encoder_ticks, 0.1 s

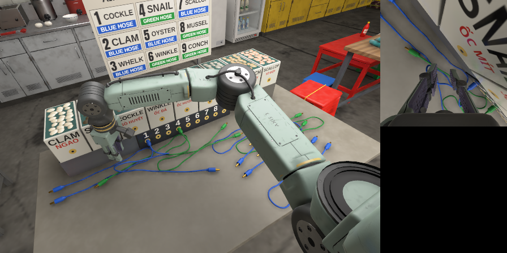R joints 12 105 -92 85 95 -86 23, 758 299 92, 18 1 -98, 75 -65 14, 29. Torso joints 615. Base. Camera 213 267 608, 68 -31 -67, -47 -88 -6
2182,3245,1004,3013,3132,1068,2313,29,615,0,0,2048

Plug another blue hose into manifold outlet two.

2069,3236,985,2901,3116,1060,2178,29,616,0,0,2048
